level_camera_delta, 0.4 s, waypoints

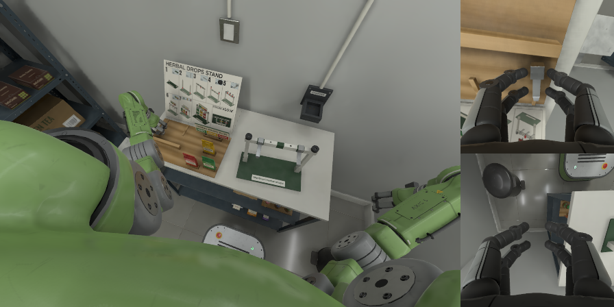R 559 637 128, 0 100 0, -94 0 33, 25, tips 18 -20 147, 18 20 147, -18 21 147, -18 -20 146. L -393 749 568, 3 98 19, -97 -1 24, 30, tips 19 22 146, 18 -23 146, -18 -23 146, -18 23 147. Base. Head 19 61. Camera 787, 0 87 49, 100 0 0

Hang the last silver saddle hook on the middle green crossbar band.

R500500500500500500501t500501499i500500500m500500500r500500500 L500500500500500500475t500493500i500508500m500508500r500492500 B500500500
